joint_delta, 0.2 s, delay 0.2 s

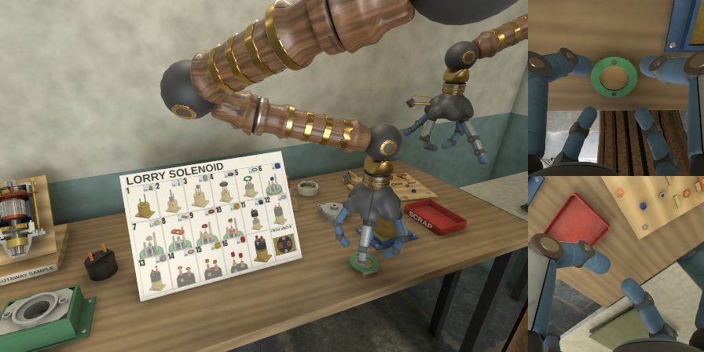R joints 60 97 -116 129 -101 65 -21, 504 -276 208, 0 0 -100, 2 -100 0, 26, tips 0 -23 163, 144 0 159, 0 22 163, -146 0 158. L joints 42 73 -135 138 -136 76 64, 318 116 64, 0 0 -100, 71 -70 0, 83, tips 0 51 178, 51 0 179, 0 -51 179, -52 0 179. Torso joints 456. Base. Camera -191 553 569, 86 -28 -43, -32 -95 -3

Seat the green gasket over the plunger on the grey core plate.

R500500500500500500500501t500500500i502500498m500500500r501500501 L501480467464468476489499t500499500i500500500m500500500r501500500 B500500500
